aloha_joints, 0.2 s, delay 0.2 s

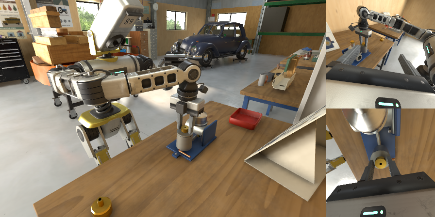R joints 95 5 -85 63 -88 97 -35, 513 6 983, 0 0 -100, 100 6 0, 37. L joints -11 50 56 143 -52 71 -22, 272 211 1146, 44 -88 -19, -90 -44 -4, 110. Torso joints 374. Base. Camera 808 -442 1317, -60 67 -43, 74 67 0
[-0.183, 0.871, 0.970, 2.495, -0.908, 1.243, -0.380, 1.00, 1.662, 0.086, -1.490, 1.102, -1.528, 1.691, -0.612, 0.34, 0.374, 0.000, 0.000, 0.000]

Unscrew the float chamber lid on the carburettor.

[-0.183, 0.872, 0.970, 2.495, -0.908, 1.243, -0.380, 1.00, 1.668, 0.088, -1.501, 1.105, -1.518, 1.683, 0.365, 0.34, 0.374, 0.000, 0.000, 0.000]
